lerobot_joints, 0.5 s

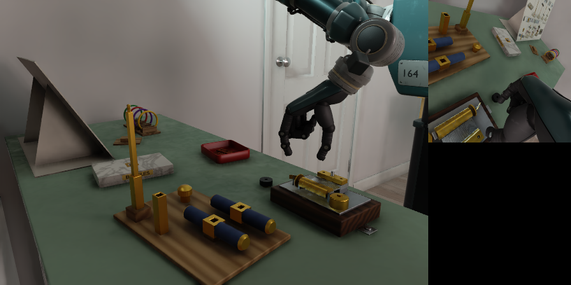R joints 116 16 -120 123 -92 93 -17, 416 -49 936, 1 1 -100, 47 -89 0, 29, tips 15 16 124, 15 77 126, 6 43 74, -10 40 66, -21 39 60. Torso joints 658. Base. Camera 905 354 1143, -55 -79 -29, -82 58 -2
{"j1.pos": 116.1, "j2.pos": 15.5, "j3.pos": -120.2, "j4.pos": 122.6, "j5.pos": -91.6, "j6.pos": 93.3, "j7.pos": -17.1, "grip.pos": 30, "thumb_x.pos": 15.0, "thumb_y.pos": 16.3, "thumb_z.pos": 124.5, "index_x.pos": 14.9, "index_y.pos": 77.2, "index_z.pos": 125.6, "middle_x.pos": 6.1, "middle_y.pos": 43.2, "middle_z.pos": 74.1, "ring_x.pos": -10.0, "ring_y.pos": 40.4, "ring_z.pos": 66.2, "little_x.pos": -21.3, "little_y.pos": 38.9, "little_z.pos": 59.8, "t1.pos": 658.5, "forward.pos": 0.0, "left.pos": 0.0, "turn_left.pos": 0.0}

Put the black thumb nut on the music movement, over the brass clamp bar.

{"j1.pos": 112.8, "j2.pos": 42.3, "j3.pos": -129.1, "j4.pos": 136.0, "j5.pos": -129.9, "j6.pos": 79.5, "j7.pos": -57.2, "grip.pos": 18, "thumb_x.pos": 15.1, "thumb_y.pos": 22.1, "thumb_z.pos": 124.0, "index_x.pos": 15.5, "index_y.pos": 69.5, "index_z.pos": 124.6, "middle_x.pos": 6.0, "middle_y.pos": 43.4, "middle_z.pos": 74.2, "ring_x.pos": -10.0, "ring_y.pos": 40.5, "ring_z.pos": 65.3, "little_x.pos": -20.8, "little_y.pos": 39.0, "little_z.pos": 59.1, "t1.pos": 659.2, "forward.pos": 0.0, "left.pos": 0.0, "turn_left.pos": 0.0}
